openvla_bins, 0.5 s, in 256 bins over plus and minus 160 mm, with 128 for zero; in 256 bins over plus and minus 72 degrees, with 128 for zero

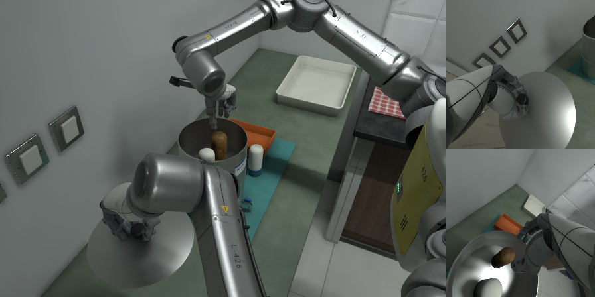R -13 -85 1027, -1 76 65, 42 -59 69, 53, tips 13 17 134, 26 86 135, 6 85 135, -11 44 72. L -159 153 673, -1 76 65, 83 37 -42, 22, tips 15 -31 134, 25 -69 136, 7 -69 136, -11 -63 131. Base. Camera 1775, 1 -76 -65

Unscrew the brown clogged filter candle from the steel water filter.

129 131 135 127 197 189 129 128 128 128 128 128 128 128 128 128 128 128 128 128 128 128 128 128 128 18 128 129 129 128 128 128 128 128 128 128 128 128 128 128 128
